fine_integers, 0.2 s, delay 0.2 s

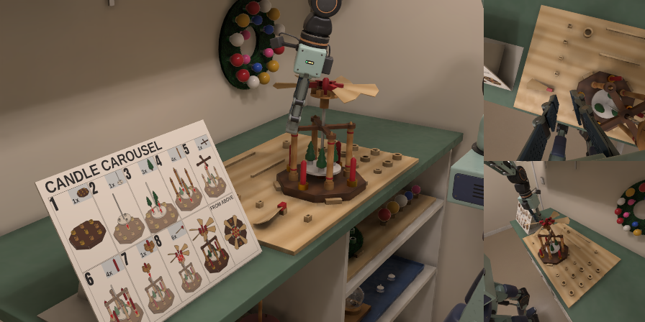R 463 178 217, 18 11 -98, 51 -86 0, 28. Base. Camera -272 1395 649, 55 -76 -35, -81 -59 0
46262,17850,21711,-29577,-8074,-3187,2760,0,0,0

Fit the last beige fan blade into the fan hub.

46057,22752,14461,-24269,-17535,-2852,2761,-7,4,0
